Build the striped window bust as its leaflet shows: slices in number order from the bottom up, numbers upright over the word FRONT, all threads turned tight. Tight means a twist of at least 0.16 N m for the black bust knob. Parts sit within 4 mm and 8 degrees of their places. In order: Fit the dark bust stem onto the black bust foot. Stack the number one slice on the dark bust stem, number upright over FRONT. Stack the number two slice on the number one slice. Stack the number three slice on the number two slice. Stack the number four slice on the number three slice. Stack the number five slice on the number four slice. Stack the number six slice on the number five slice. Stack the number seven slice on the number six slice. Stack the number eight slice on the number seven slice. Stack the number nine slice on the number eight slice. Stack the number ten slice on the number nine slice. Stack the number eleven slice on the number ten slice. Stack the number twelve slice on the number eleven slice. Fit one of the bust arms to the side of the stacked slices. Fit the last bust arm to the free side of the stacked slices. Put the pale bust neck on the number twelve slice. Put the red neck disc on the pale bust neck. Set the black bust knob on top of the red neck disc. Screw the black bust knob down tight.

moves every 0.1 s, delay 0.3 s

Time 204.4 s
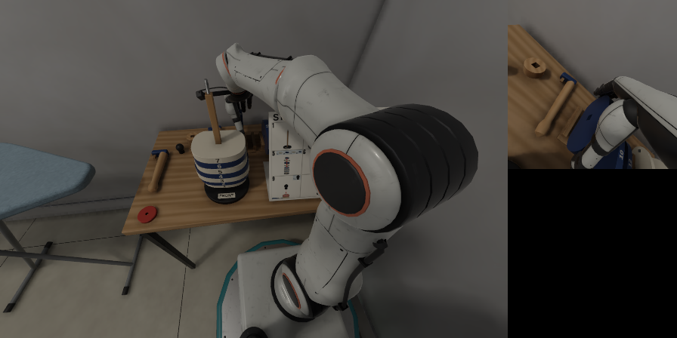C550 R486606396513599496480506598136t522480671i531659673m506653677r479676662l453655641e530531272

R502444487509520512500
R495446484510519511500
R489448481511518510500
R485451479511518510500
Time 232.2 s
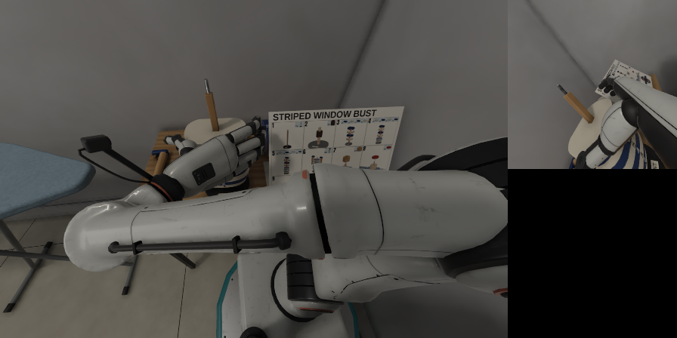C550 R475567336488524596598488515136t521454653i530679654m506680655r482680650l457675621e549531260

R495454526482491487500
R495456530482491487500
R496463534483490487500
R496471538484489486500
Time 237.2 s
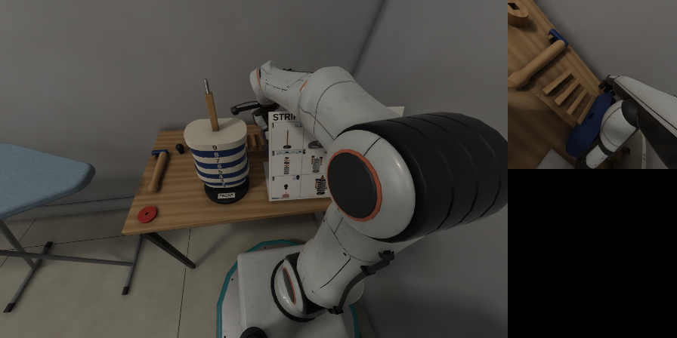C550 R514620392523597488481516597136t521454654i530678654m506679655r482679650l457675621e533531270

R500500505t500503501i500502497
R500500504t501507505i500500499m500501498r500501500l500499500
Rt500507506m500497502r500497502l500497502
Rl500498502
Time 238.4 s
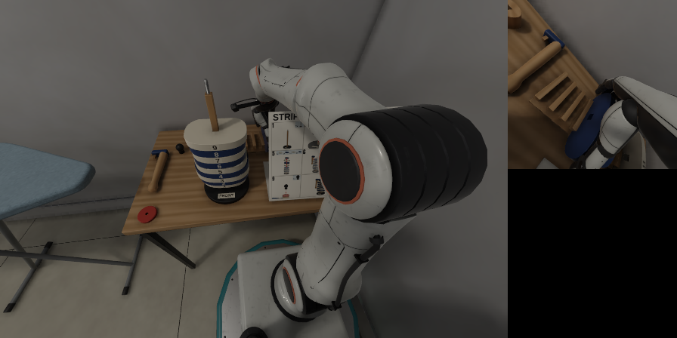C550 R513620396523597488481516597136t521469666i530662667m506667666r482662665l460658638e532531274

Rt499511504i500497502m501491503r500498501l500498501
Rt499511504i500496502m501490504r500498501l500498501
Rt499512504i500496502m501488505r500498501l500498501
Rt499513504i500496501m501488504r500497501
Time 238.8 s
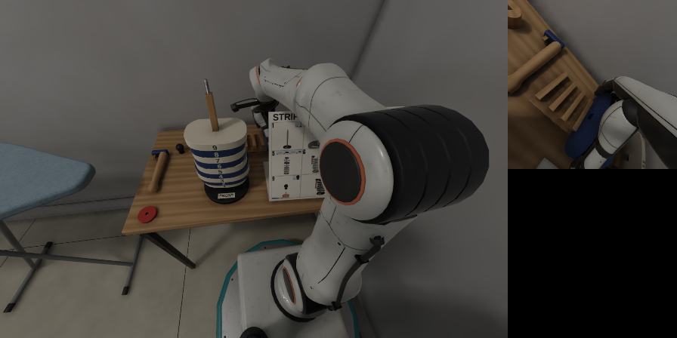C550 R513620396523597489481516597136t522472667i530656670m505667667r482659668l460656640e532531273

Rt499511503i501494503r499512495l495505497
Ri502503499m501489503r498514494l492507495
Ri502505499m501488504r498514494l493505496
Ri501507498r498513493l496504497
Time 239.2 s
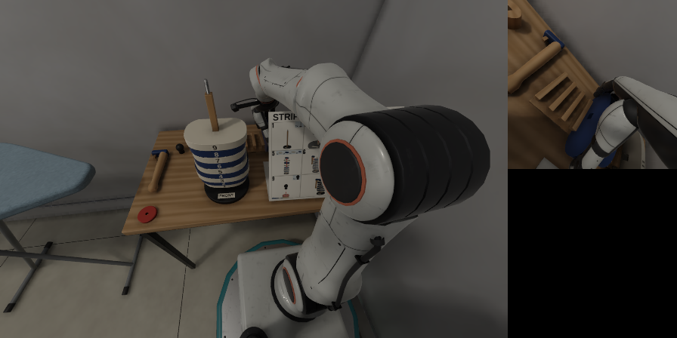C550 R513620396523597489481516597136t522473668i529651673m505668668r482657669l460653642e532531273

Rt498508502m501486504r499510495l497506494
Ri500503499r500507496
Ri500503499l499504497
Rt499511503i500503499r500501500l499504497
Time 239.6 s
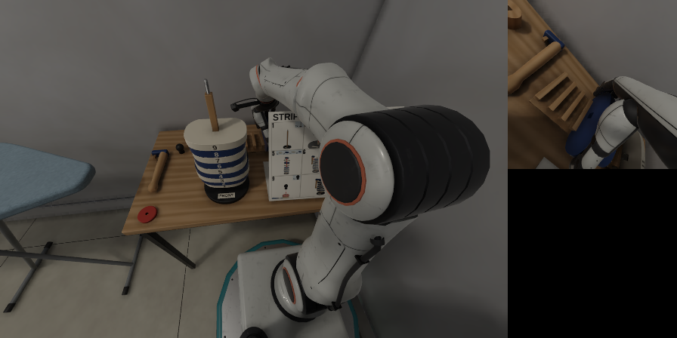C550 R513620396523597489481516597136t522475669i532655672m505670668r480674661l452660636e532531273

hold
hold
R500496499
R500492499
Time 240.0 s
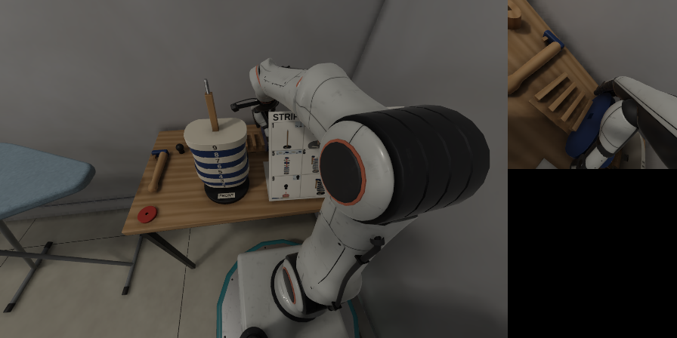C550 R513620397523597489481516597136t521473667i532659671m505669668r480681657l450666632e532531273

R501487499
R501486500
R500490500
R500495499
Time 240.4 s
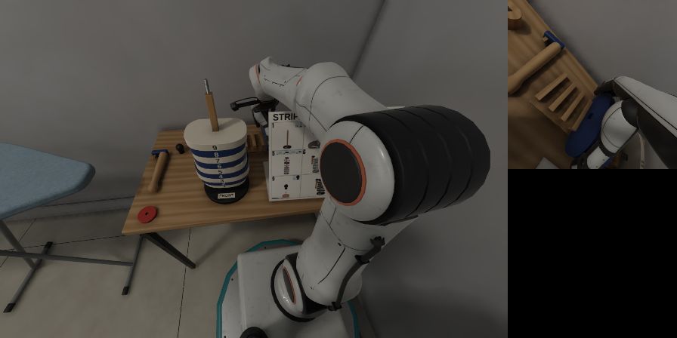C550 R513619396523597489481516597136t521473667i532660671m506668668r480681658l451664633e532531273

hold
hold
hold
R499484500501501500500
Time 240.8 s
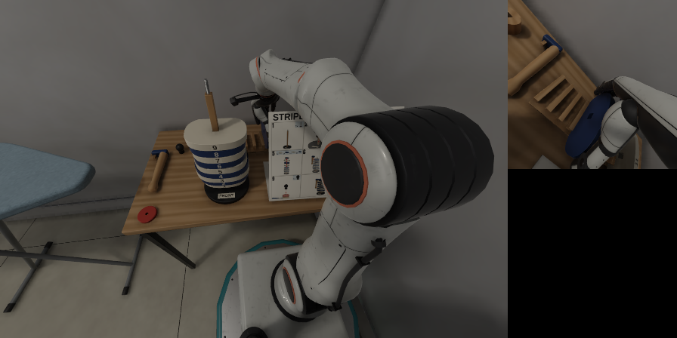C550 R513615396523597488481516597136t521473667i532660671m506669668r480681658l451664633e532531273

R497468500502503501500
R490455500507509503500
R483453500511516505500
R480450498513519507500
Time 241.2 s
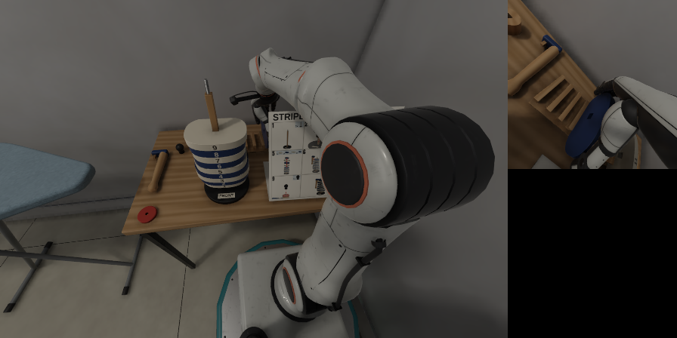C550 R513613396523597488481516597136t521473667i532660671m506669668r480681658l451664633e532531272

R482451496514518509500
R483453493514517511500
R483453491514516512500
R484454489514516512500
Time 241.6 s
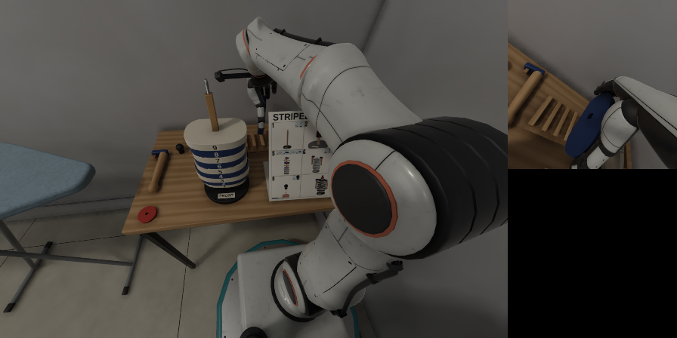C550 R506593397515599499502501600136t521473667i532660671m506669668r480681658l451664633e533530266

R484454486514515513500
R483455483514514513500
R483455481514514513500
R483455478515513513500
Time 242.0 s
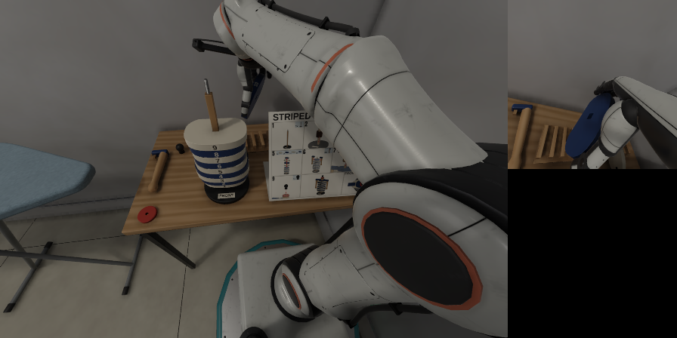C550 R498572395500598520529481594136t521473667i532660671m506668668r480681658l451664633e537530257

R482456475516512513500
R482458472517512513500
R483460471517511512500
R483463469517510513500
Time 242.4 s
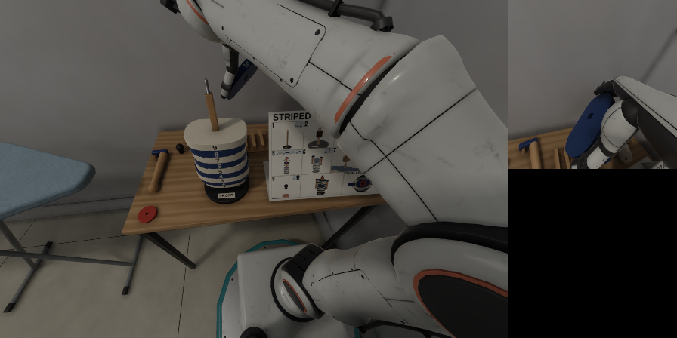C550 R490552388489589543553469579136t521473667i532660671m506668668r480681658l451664633e542531250

R484467467516509514500
R485472465516507514500
R486478462516507515500
R488486459516507516500
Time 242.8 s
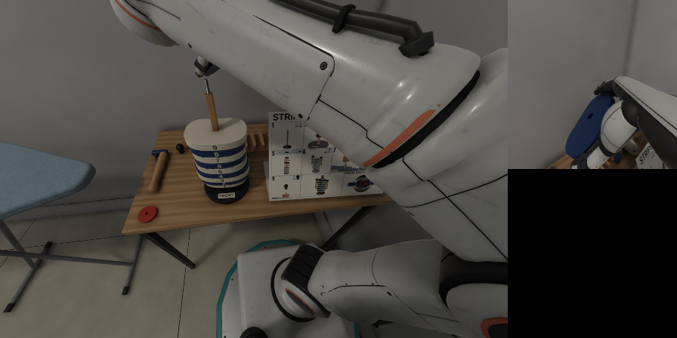C550 R482533377483570569573461556136t521473667i532660671m506668668r480681658l451664633e550532249

R491496457515506517500
R495512454512506519500
R499525454510506519500
R500526465506504514500
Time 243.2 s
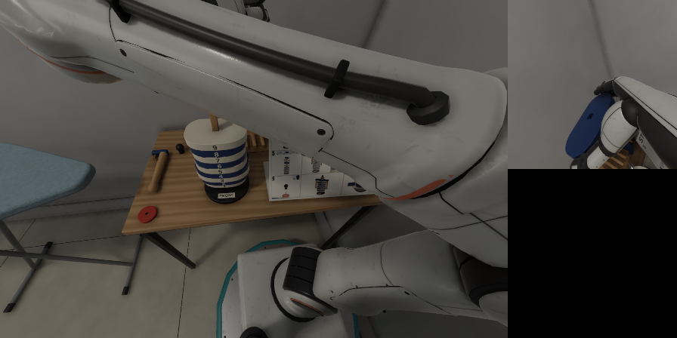C550 R475521361480544587587467536136t521473667i532660671m506668668r480681658l451664633e555533253

R501519478503503509500
R501511490
R500506497499501501500
hold
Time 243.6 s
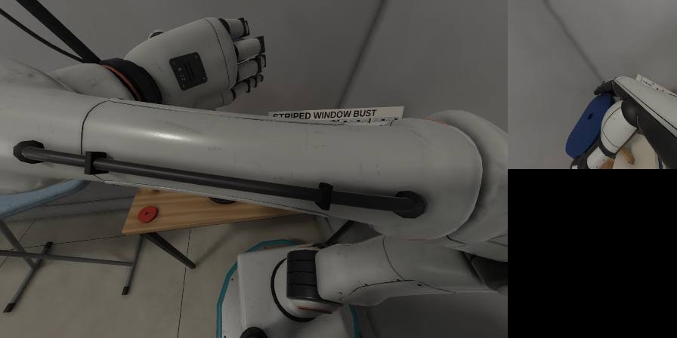C550 R474527342479522595596487524136t520473667i532660671m505668668r480681658l451664633e558534258

R501501500
hold
hold
hold
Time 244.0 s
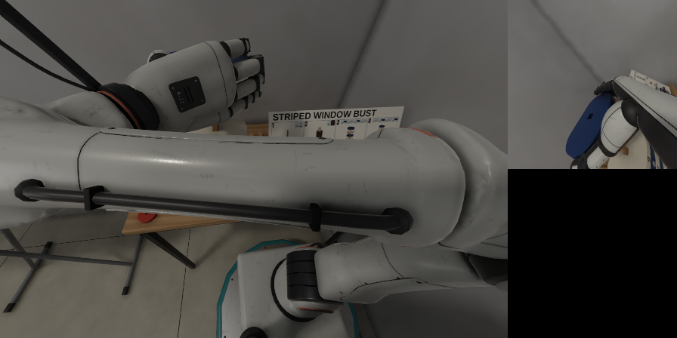C550 R474530339480520596597491522136t520473667i532660671m505668668r480681658l451664633e558533259

hold
hold
R501500501
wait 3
R500505499500502500500
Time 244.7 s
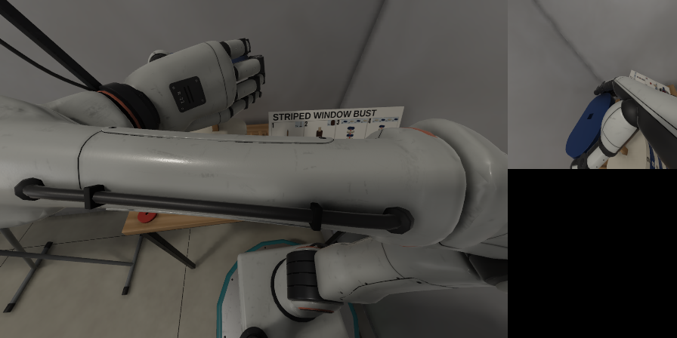C550 R474530339480521596597490522136t520473667i532660671m505668668r480681658l451664633e558533259

R499511499500504500500
R500516499501503501500
R502519499503502504500
R504518498505501506500
R504516498505500506500
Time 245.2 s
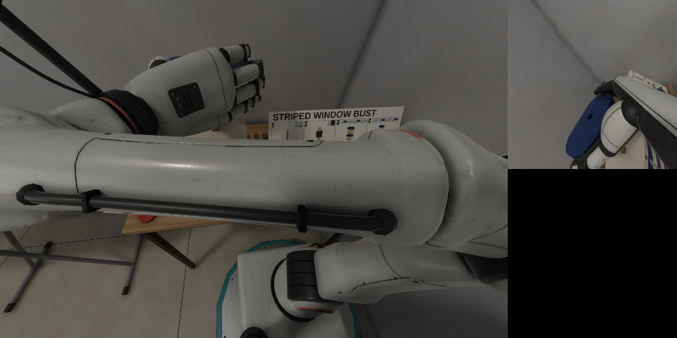C550 R474532339483521596598490520136t520473667i532660671m505668668r480681658l451664633e556533259

R503511499503500504500
R501507500
R498504502499500500500
R496502504
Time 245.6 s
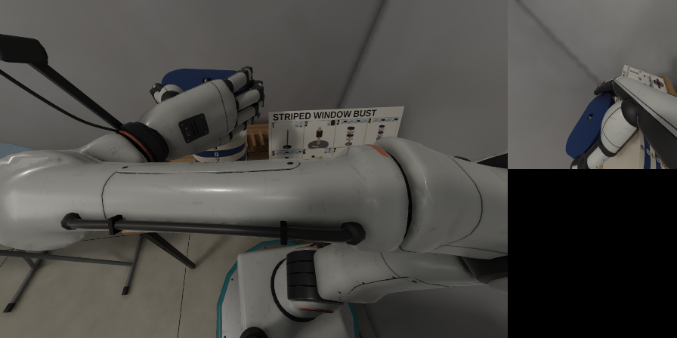C550 R475540338483513598598496518136t520473667i532660671m505668668r480681658l451664633e556533259

R497501504497500498500
R500501502495500495500
R501501501495500494500
R501501501495500494500
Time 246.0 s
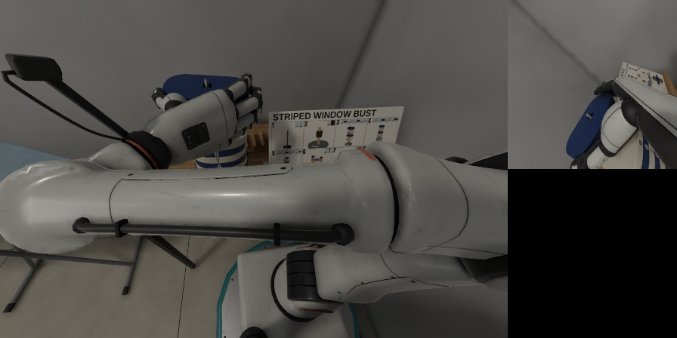C550 R474542339483512598598497518136t520474667i532660671m506669668r480681658l451664633e555533259

hold
R501501500
hold
hold
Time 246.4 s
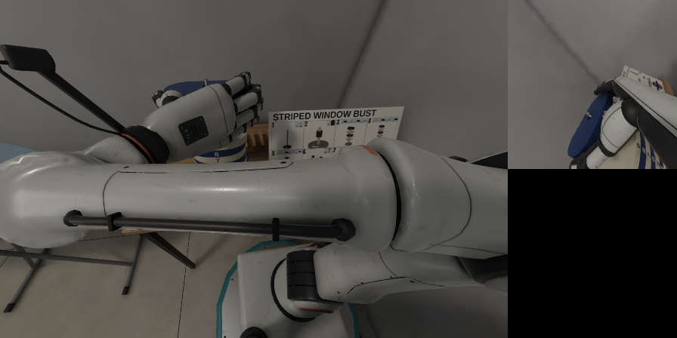C550 R474543339484521596598491519136t522473667i532660671m507668668r480681658l451664633e555533259

R501510501
R501521501
R501535501
R500541502
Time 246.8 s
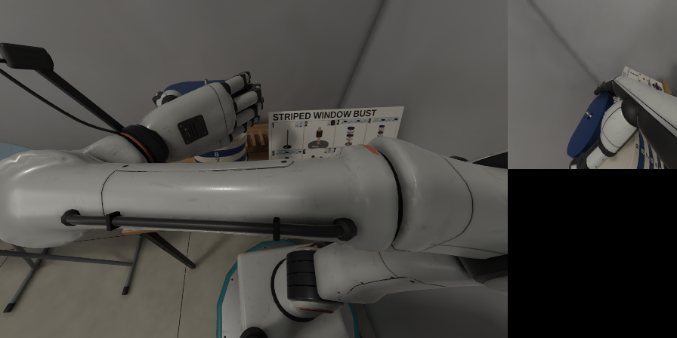C550 R474543339484521596598490519136t522473667i532660671m507668668r480681658l451664633e555533259

R500538501
R501529501
R501517501
R501509501
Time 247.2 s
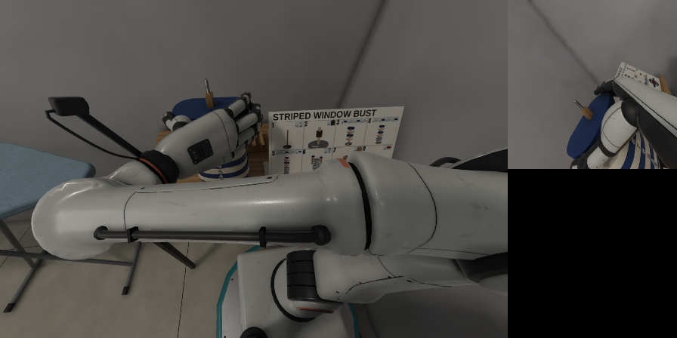C550 R474556339484521597598490518136t520473667i532660671m505668668r480681658l451664633e553532259

hold
R500501501
R500500501499500499500
hold
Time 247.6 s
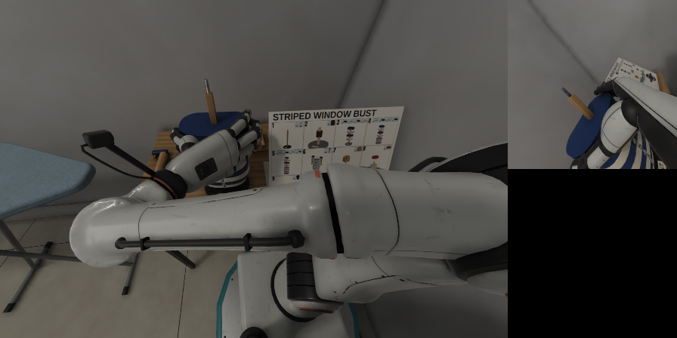C550 R474565339484520597598490518136t521473667i532660671m505668668r480681658l451664633e551532259

hold
Rt499508503i500502500m501491503l499503497
Rt500503501i500501500m500497501l500501499
Rt500499500m500501500
Rt500498499i500500499m500501499r500502499l500501499
Rt499498499i500502498m500501498r500503498l500503497
Rt499497499i500503498m500502498r500503497l499504496
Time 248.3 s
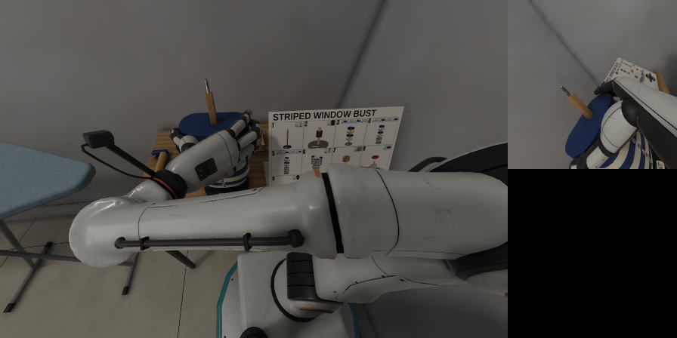C550 R474566339484521596598490518136t522473667i532661671m506669668r480681658l451664633e551532259

Rt500492497i500507494m500505494r501503495l500506494
Rt500487490i499508491m500508490r502502492l502510490
Rt500488491i499513488m500506492r502502494l504507492
Rt500496494i499510491m500502496r501496498l505503496
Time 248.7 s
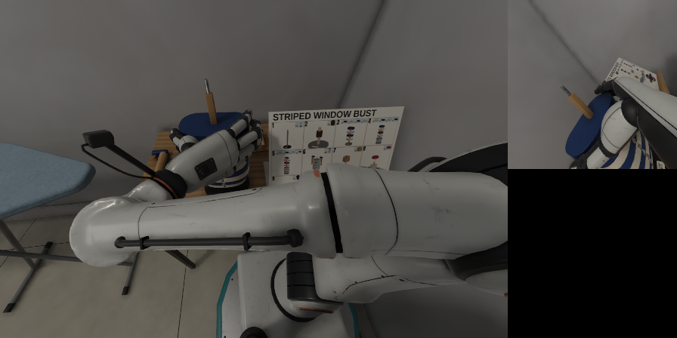C550 R474566339484522596598490518136t522469665i532663669m506672666r480684655l451665632e551532259

Rt500500497r501494502
Rt500500499i499501499r501494502l502500500
hold
Rr500498501
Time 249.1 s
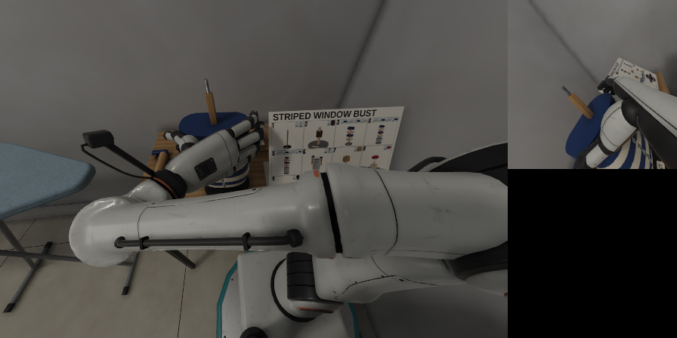C550 R474566339484522596598490518136t522457656i531676656m506678657r482683650l456673624e551532259

R501498500
R502493495
R503487489
R501477483501499498500
R497470480503497496500
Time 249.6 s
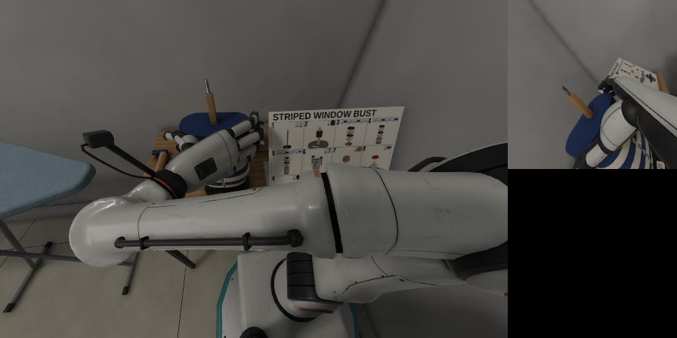C550 R474565339484522596598490518136t521456655i530676656m506677657r482678652l457673624e551532259

R492465479506495492500
R487465480508494489500
R486468483508494490500
R489473487507495492500
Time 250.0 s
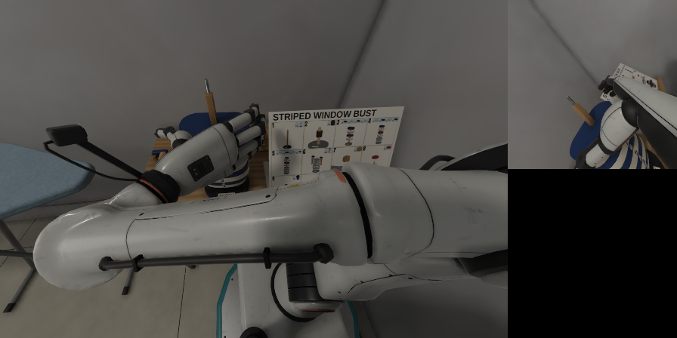C550 R473556332483521596597486520136t522456655i530676656m506677657r482678652l457673624e555533261

R493481492505497494500
R496489495503498497500
R498495498502499499500
R500498499
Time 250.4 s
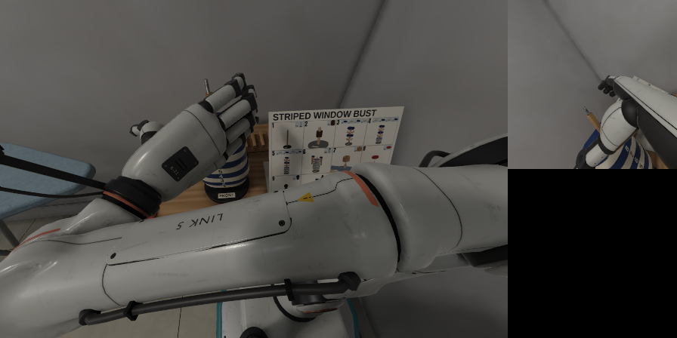C550 R468543324477515596591469527136t522456655i530676656m506677657r482678652l457673624e556533263

R500499500501500500500
hold
hold
hold
